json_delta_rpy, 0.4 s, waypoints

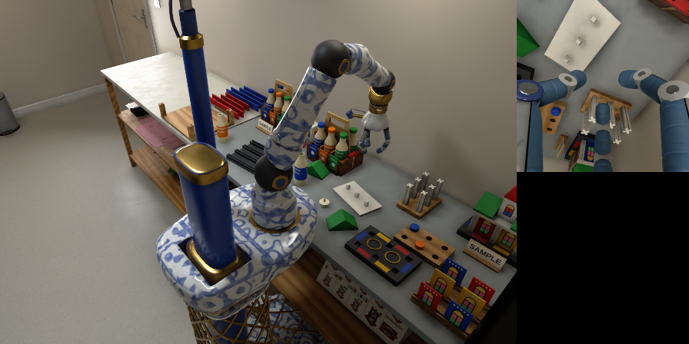R 503 -10 207, -1 1 -100, 100 -7 -1, 40, tips 0 -28 147, 24 14 147, -25 14 147. Base. Camera -471 -646 947, 47 64 -60, 79 -62 -4

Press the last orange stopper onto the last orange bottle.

{"arm": {"position": {"x": -43.5, "y": -135.1, "z": -46.3}, "rotation": {"roll": -0.3, "pitch": 0.0, "yaw": -2.5}, "thumb": {"thumb_x": 0.0, "thumb_y": 0.5, "thumb_z": -0.1}, "index": {"index_x": 0.3, "index_y": 0.1, "index_z": 0.1}, "middle": {"middle_x": -0.1, "middle_y": 0.0, "middle_z": 0.2}}, "base": {"forward": -0.2, "left": 0.0, "turn_left": 0.0}}
